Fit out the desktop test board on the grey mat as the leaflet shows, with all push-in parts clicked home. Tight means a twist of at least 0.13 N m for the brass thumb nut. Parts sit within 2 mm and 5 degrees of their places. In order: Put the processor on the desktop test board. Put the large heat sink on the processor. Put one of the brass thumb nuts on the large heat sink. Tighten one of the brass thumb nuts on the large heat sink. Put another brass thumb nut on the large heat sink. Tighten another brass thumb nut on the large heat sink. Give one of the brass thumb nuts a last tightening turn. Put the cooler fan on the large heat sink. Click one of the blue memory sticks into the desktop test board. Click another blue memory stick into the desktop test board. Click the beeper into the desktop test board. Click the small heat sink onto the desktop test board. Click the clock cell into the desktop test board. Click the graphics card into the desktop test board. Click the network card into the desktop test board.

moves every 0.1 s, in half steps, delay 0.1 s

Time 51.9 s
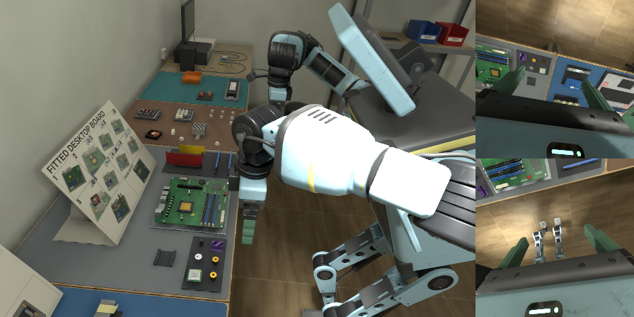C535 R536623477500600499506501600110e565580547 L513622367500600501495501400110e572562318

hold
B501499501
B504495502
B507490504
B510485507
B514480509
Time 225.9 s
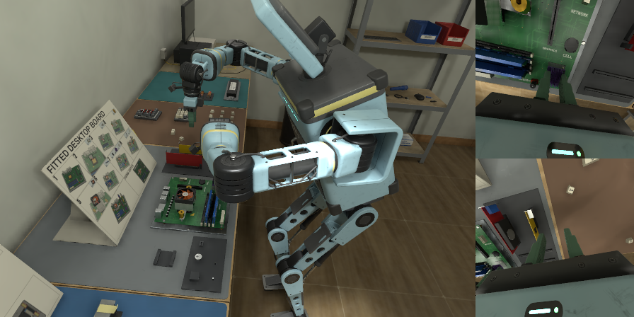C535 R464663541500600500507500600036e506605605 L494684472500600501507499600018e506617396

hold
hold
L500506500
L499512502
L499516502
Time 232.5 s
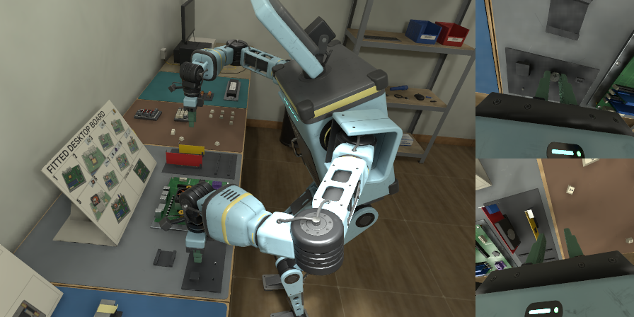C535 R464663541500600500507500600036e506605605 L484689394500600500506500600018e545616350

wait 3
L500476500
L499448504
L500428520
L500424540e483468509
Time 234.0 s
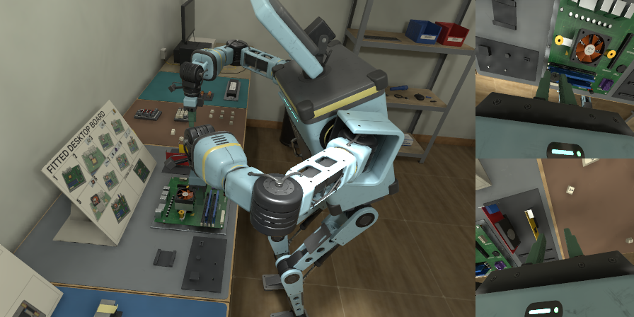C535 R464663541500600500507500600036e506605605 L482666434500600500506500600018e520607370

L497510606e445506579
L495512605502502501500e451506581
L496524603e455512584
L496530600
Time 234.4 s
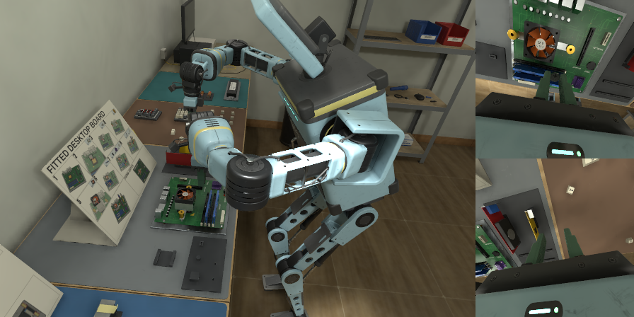C535 R464663541500600500508500600036e506605605 L481669457500600501507499600018e509608388

L498544592
L499558577
L498560549
L498552519
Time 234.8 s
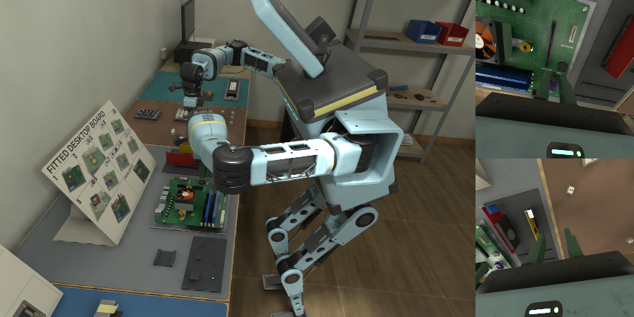C535 R464663541500600500508500600036e506605605 L481680476501600501507499600018e503616403

L499530502
hold
L500500500
hold
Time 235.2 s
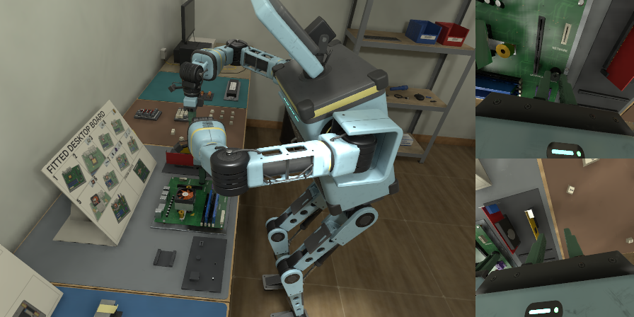C535 R464663541500600500507500600036e506605605 L481685477500600501507499600018e504618403

L500500500503500500500
L498500499511500499500
L497500500521500496500
L497500500525498494500e512512461
L499498502522498494500
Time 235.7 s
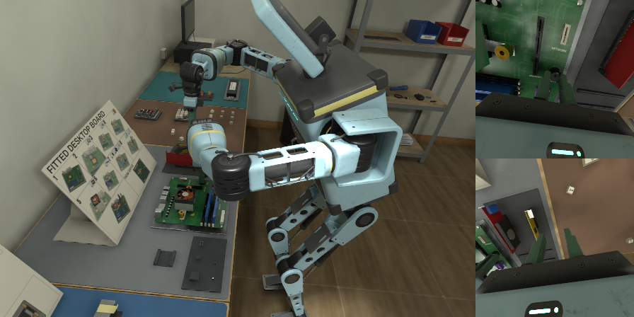C535 R464663541500600500508500600036e506605605 L480685477502599512506488599018e505620397

L499498502512500497500
L500500500506500499500
L500500500
L500500500
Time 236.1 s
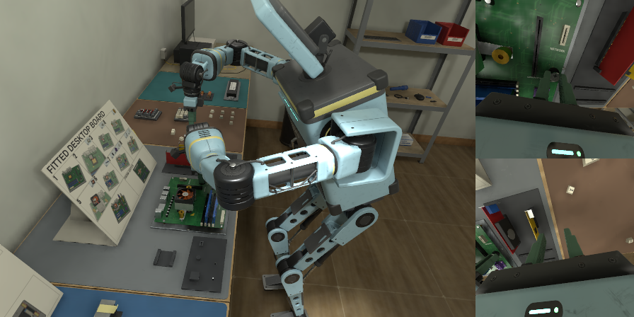C535 R464663541500600500508500600036e506605605 L480685477504598520505480598018e507622394

hold
L500504500
L500506500
L500506500
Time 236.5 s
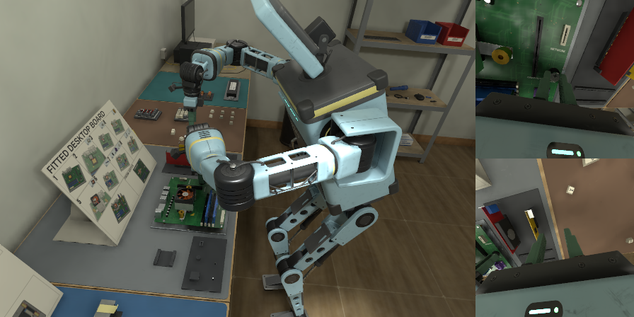C535 R464663541500600500508500600036e506605605 L480685477504598520506480598018e507622395

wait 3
L500504500
L500510500
hold
hold
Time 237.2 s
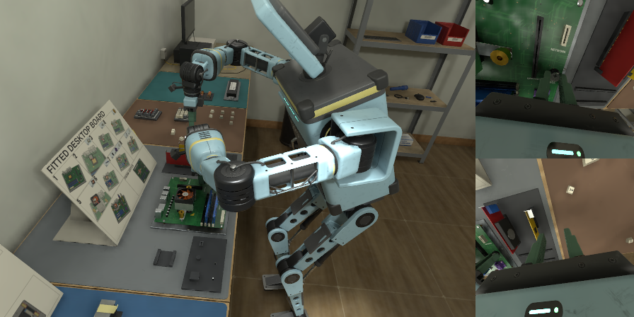C535 R465663541500600500507500600036e506605605 L480686477503598520506480598018e507622395

hold
L500502500
L500494500
L500492500
hold
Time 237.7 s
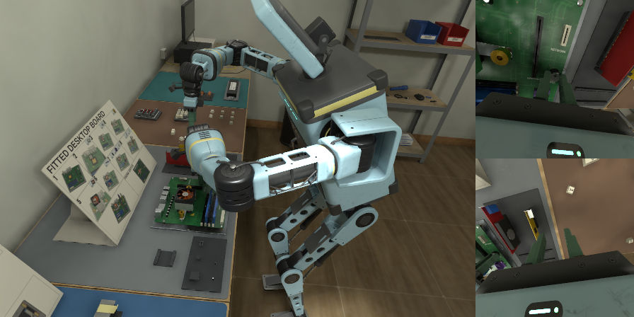C535 R464663541500600500507500600036e506605605 L480685477504598520506480598018e507622395

hold
hold
L500502500498500499500
L500504500
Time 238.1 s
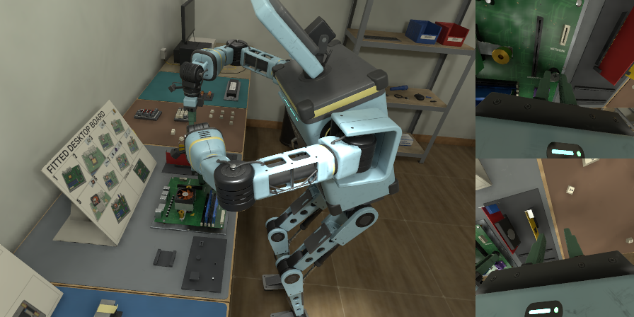C535 R464663541500600500507500600036e506605605 L480685477504598520505480598018e507622395

L500504500
hold
hold
L500506500
L500510500
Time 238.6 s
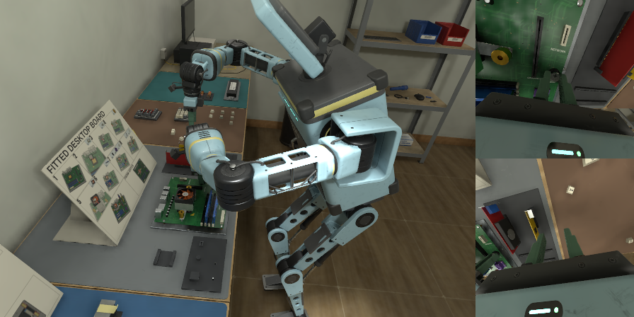C535 R464663541500600500507500600036e506605605 L480686477504598520505480598018e507622395

L500508500
hold
hold
L500500500
L500492500
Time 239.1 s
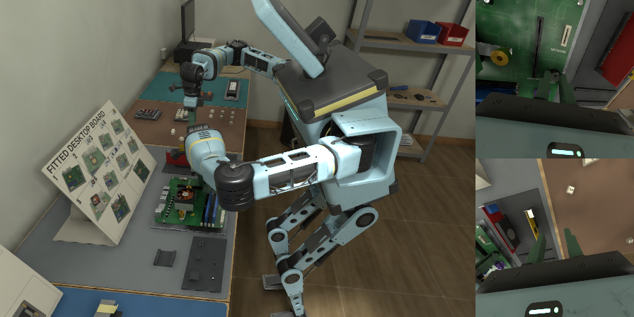C535 R464663541500600500508500600036e506605605 L480686477504598519505480598018e507622395

L500490500
hold
hold
hold
L499504502500502500500
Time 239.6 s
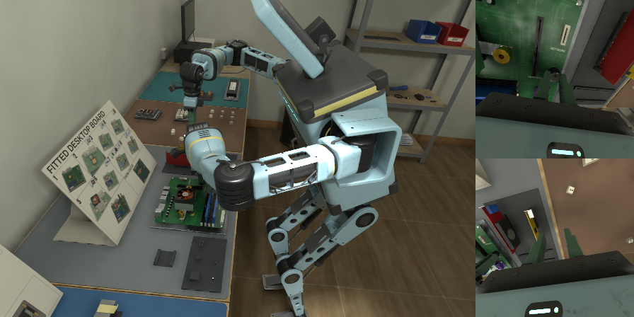C535 R464663541500600500507500600036e506605605 L480685477504598520505480598018e506622395

L500506503502502501500
hold
L500502500
hold
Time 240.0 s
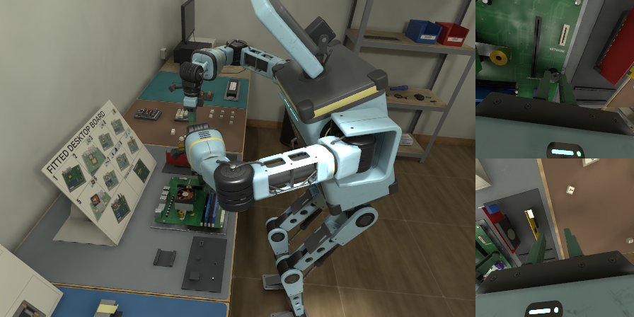C535 R464663541500600500507500600036e506605605 L480685477504598520506480598018e507622395

hold
L501506498
L501510498
hold
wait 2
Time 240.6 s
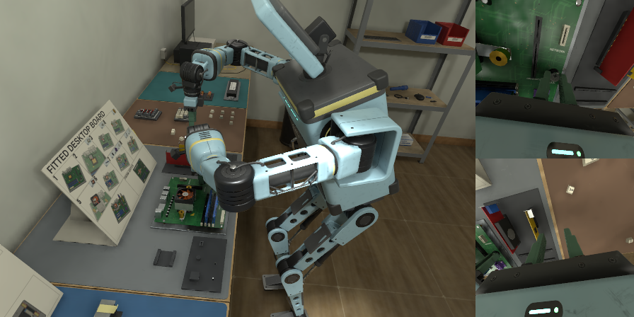C535 R464663541500600500508500600036e506605605 L480686477503598520507480598018e507623395

L501500498
L501492498
hold
L500494500
hold
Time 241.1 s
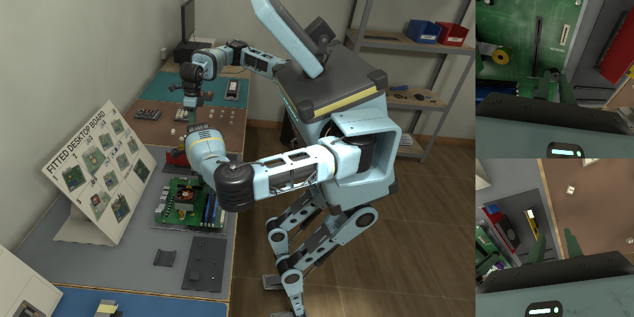C535 R464663541500600500507500600036e506605605 L480685477504598520506480598018e507622395

hold
L500496500497500500500
L500492500492500501500
L500496500483500502500
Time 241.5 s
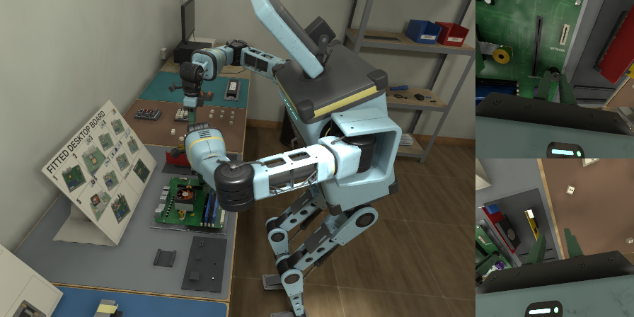C535 R464663541500600500507500600036e506605605 L480684477504598519506481598018e506621396

L500504500476500505500
L500506500478500506500
L500504500484498505500
L498502499490498503500
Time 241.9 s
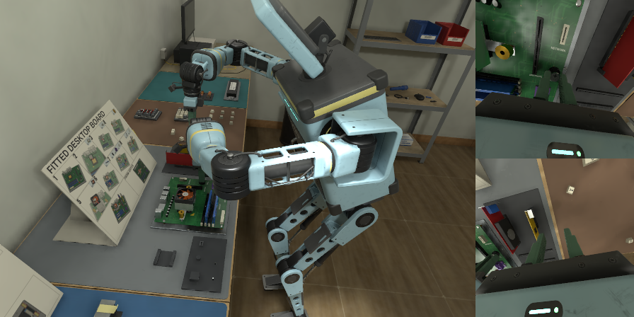C535 R464663541500600500508500600036e506605605 L480684477500600502506497600018e504618403

hold
hold
L502500501
L502502501
L502510501500502500500e499498502
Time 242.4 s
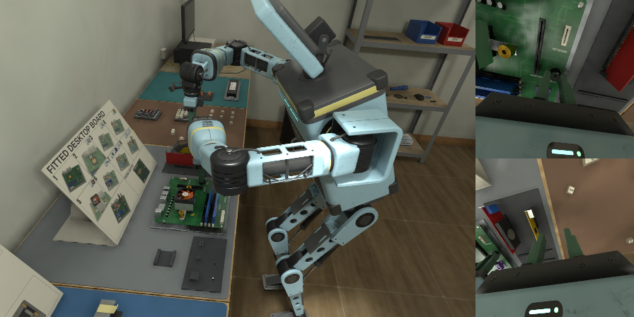C535 R464663541500600500507500600036e506605605 L480685477500600501506499600018e503618404

L502516501
L502512501501502498500
hold
hold
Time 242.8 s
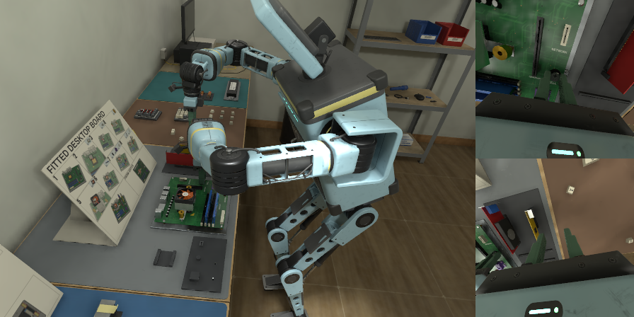C535 R464663541500600500507500600036e506605605 L480687477500600501507499600018e503618404

L502504501498500499510
L502504501498500499508
hold
hold
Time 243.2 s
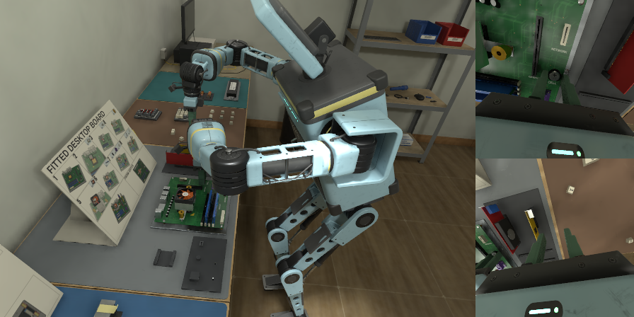C535 R464663541500600500508500600036e506605605 L480687477501600501507499600026e503618404

hold
hold
L500492500
L500486500500500500474
L500488500
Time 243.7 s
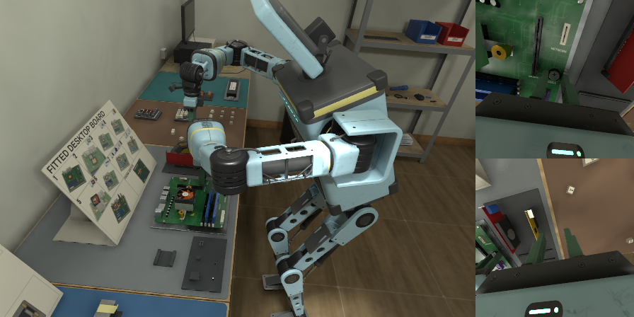C535 R464663541500600500508500600036e506605605 L480685477501600501507499600012e503618404

hold
hold
hold
L498508499
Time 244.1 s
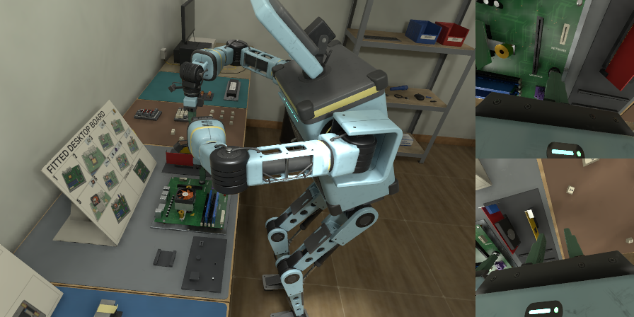C535 R464663541500600500508500600036e506605605 L480685477501600501507499600000e503617404

L500514500
L500518500
L500518500
L500522500
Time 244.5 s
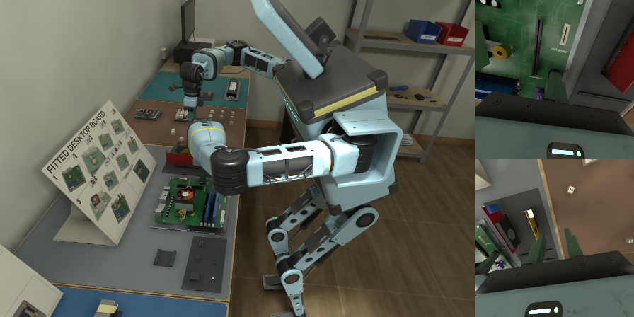C535 R465663541500600500507500600036e506605605 L480686477500600501507499600000e503618404

L500524500
hold
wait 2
R497480488 L501498498
R496460469 L500470493501500498510
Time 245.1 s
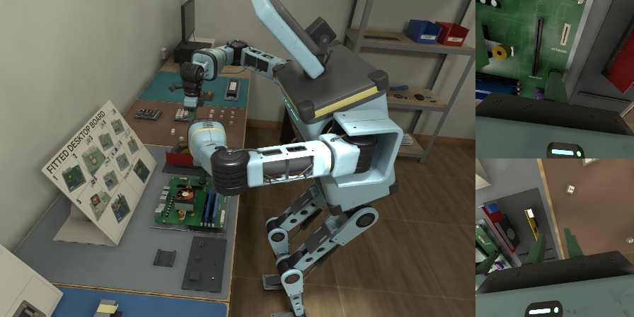C535 R464660539500600499507501600036e505605604 L480686477501600500507499600000e503618404

R493458437 L500438470502500501508
R495470408 L504422442500500500512e515450441
R495492395 L507430419e524454425
R495514395 L505442408500500500508e533464417
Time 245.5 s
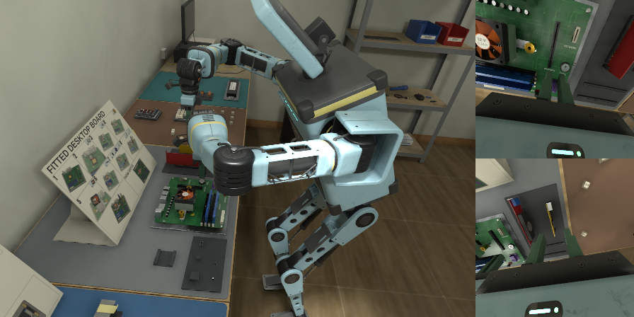C535 R463656519500600500507500600036e496601591 L481670463500600501507499600019e507610393

R495542408 L506454404e540474415
R496560424 L506458401498500499508e545476419
R498564453 L508462398
R499554479 L508466398500500497507
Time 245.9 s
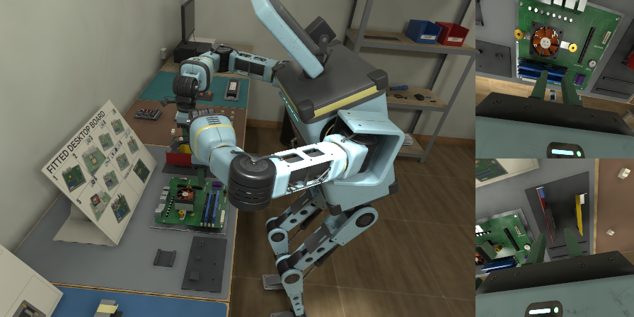C535 R463668505501600500508500600036e489606577 L483661441500600501507499600034e517605374

R499534494 L508470395
L506476394500500500508
L506482394e570490435
L507484392498500499508
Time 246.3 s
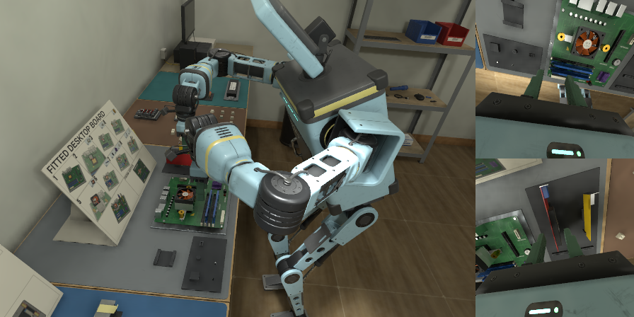C535 R462671505500600500508500600036e488608576 L485656417500600501507499600049e532603359

L507490392
L507500392500500500508
L507512392
L507524402
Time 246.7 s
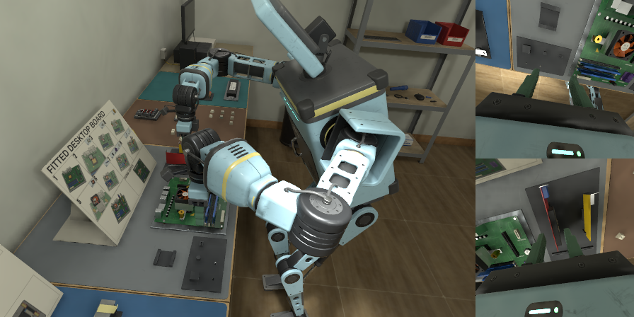C535 R463671505500600500508500600036e488608576 L486656396500600501507499600059e547605349

L504536432498500499500
L502542464
L500528487
L500510497
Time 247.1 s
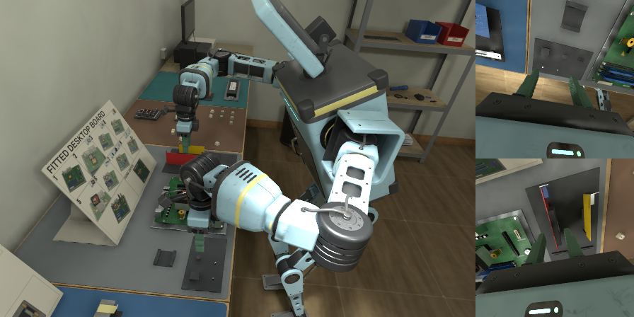C535 R462671505500600500508500600036e488608576 L487664386501600500507500600059e553608346

hold
hold
R498522499497500500500
R497544500
R497554500
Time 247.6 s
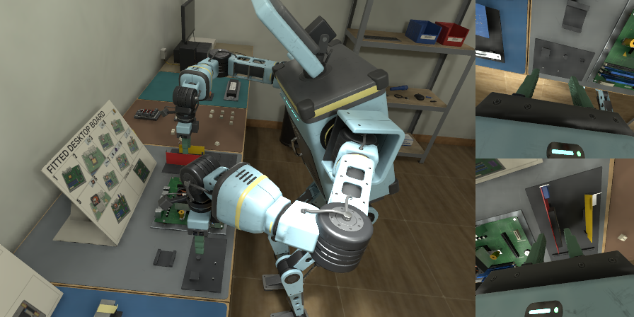C535 R462675505500600498507502600036e489610577 L487664386501600500507500600059e553609346

R497548500
R500532500
R500514500
hold
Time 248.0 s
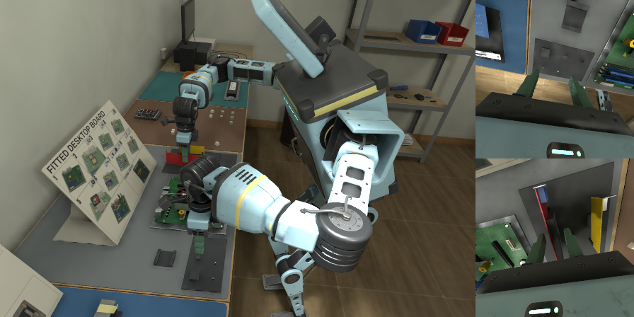C535 R462682505500600498508501600036e488614576 L487664386501600500507500600059e553608346

hold
R501500498500500500464
hold
hold
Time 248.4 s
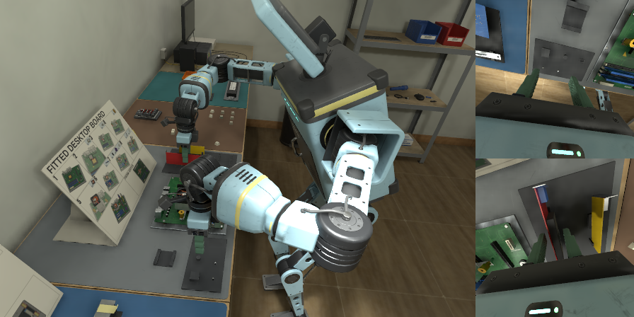C535 R462683505500600499508501600014e488614576 L487664386501600500507500600059e553608346

hold
hold
hold
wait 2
R500472500
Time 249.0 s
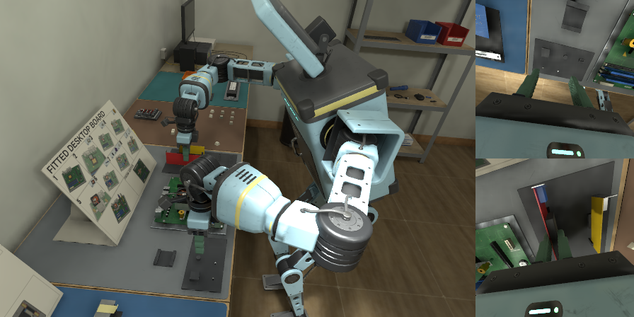C535 R462683505500600499508501600013e488614576 L487664386501600500507500600059e553608346

R500444497e501466506
R502418484 Le500490500
R507408468
R512420441
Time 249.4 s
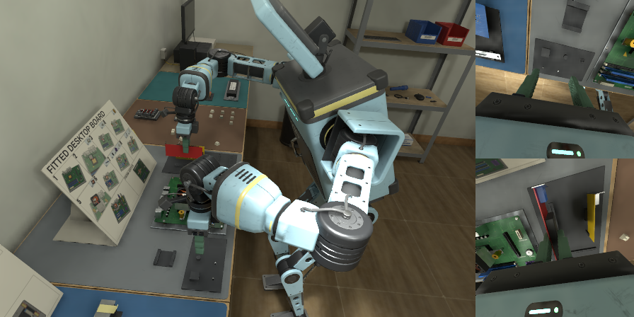C535 R463667501500600498507502600013e488605574 L487664386501600500507500600059e553607346

R516448417
R520478399
R519504396
R519534406500500500500
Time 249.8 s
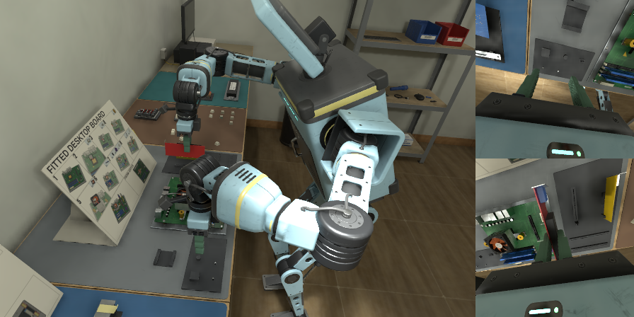C535 R467661481501600499508501600013e484603556 L487664386501600500507500600059e553607346

R514558423
R509566452500500500500e498528450
R503556480
R499532494
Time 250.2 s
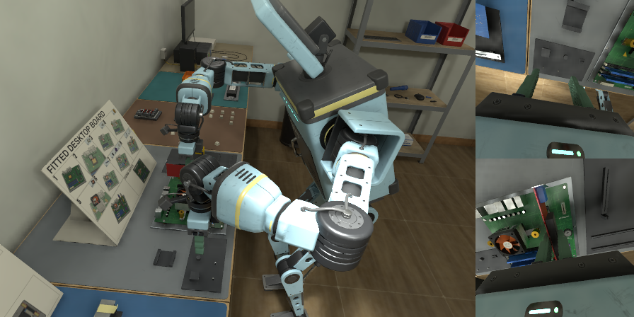C535 R469673470501600499508500600013e484609544 L487664386501600500507500600059e553607346

hold
hold
hold
R502506501
R502514501502500501500
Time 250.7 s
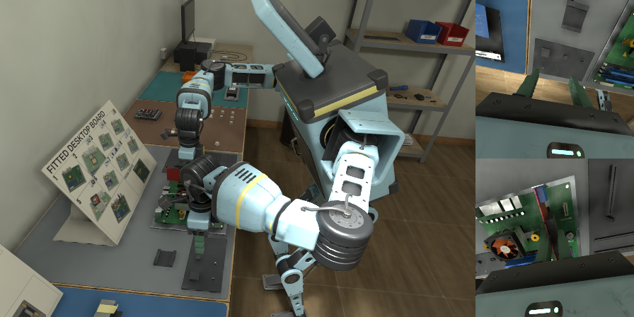C535 R469676470501600499508501600013e484610544 L487664386501600500507500600059e553607346

R500518500
R500516500
R500514500
R500512500
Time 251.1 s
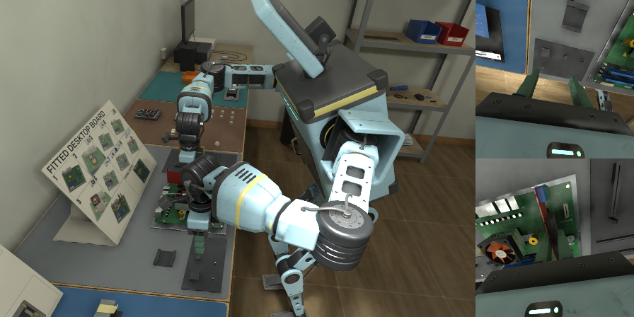C535 R469678470500600500507500600013e484611544 L487664386501600500507500600059e553607346

R500510500
hold
hold
R500518500
R500526500
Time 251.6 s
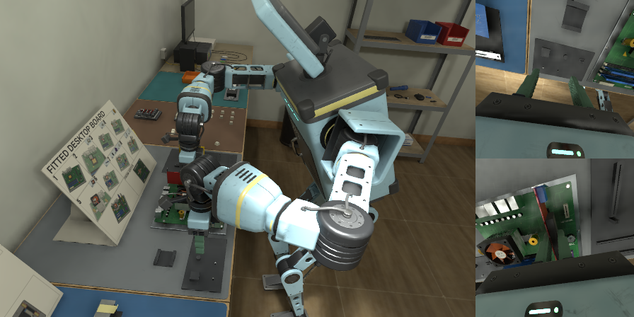C535 R469678470500600500508500600013e484612544 L488664386501600500507500600059e553607346

R500532500
R500538500
R500540500
hold
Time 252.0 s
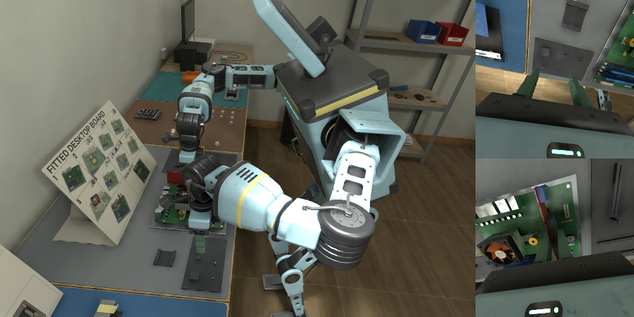C535 R469679470500600500507500600013e484612543 L488664387501600500507500600059e553607346

hold
R500526500
R500514500
R500504500
R500496500
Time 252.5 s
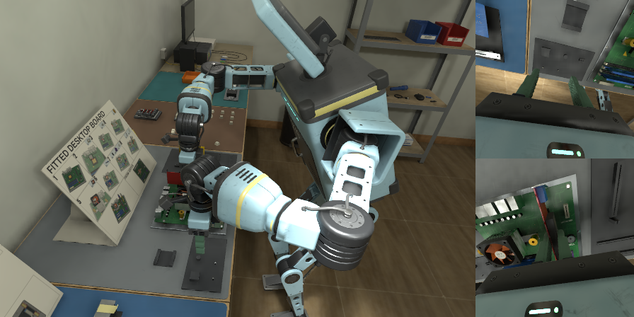C535 R469679470500600500507500600013e484612543 L487664386501600500507500600059e553607346

R500494500
hold
hold
hold
R500494500500500500510
